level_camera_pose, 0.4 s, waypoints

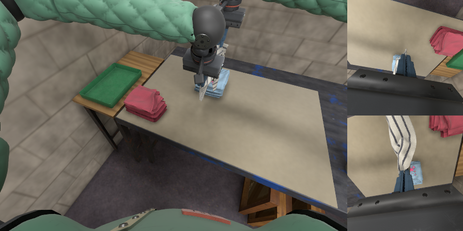R 186 303 605, 0 100 0, -91 0 42, 2. L 98 352 422, 12 96 25, -90 0 44, 2. Base. Head 0 52. Camera 1521, 0 79 61, 100 0 0
R547576401500600500409500542002 L524588356512596525410500544002 B500500500 E500500

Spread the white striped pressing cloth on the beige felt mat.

R546579401500600500409500542005 L524584355504599510409500542000
